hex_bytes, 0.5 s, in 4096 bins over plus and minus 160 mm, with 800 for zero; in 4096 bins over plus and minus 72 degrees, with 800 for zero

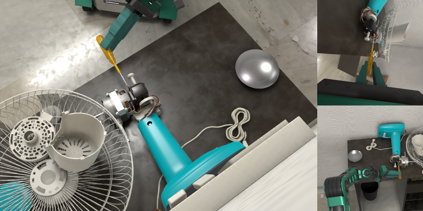R -135 818 471, -62 45 -64, -33 -89 -31, 17. Camera 901, 0 94 35, 100 0 0

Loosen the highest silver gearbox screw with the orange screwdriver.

80283C813C3C80796AFFF
